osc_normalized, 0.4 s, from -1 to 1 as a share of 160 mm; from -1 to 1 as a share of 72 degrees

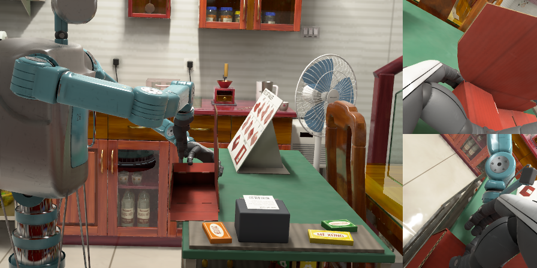R 439 113 103, 10 -15 -98, -5 99 -16, 48, tips 15 15 125, 21 78 125, 4 78 125. L 511 109 64, -1 -96 -28, -97 -7 25, 77, tips 19 -3 125, 21 -93 126, 4 -98 125. Base. Camera 565 -1669 510, -4 98 -19, 100 4 4

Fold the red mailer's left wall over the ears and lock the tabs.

[-0.001, 0.053, -0.252, 0.070, 0.005, 0.011, 0.33, 0.000, 0.016, 0.000, 0.000, -0.028, 0.000, 0.000, -0.029, 0.000, 0.000, 0.000, 0.000, 0.000, 0.000, 0.000, -0.76, -0.007, 0.088, -0.001, 0.004, -0.042, -0.007, 0.000, 0.000, 0.000, 0.000, 0.000, 0.000]
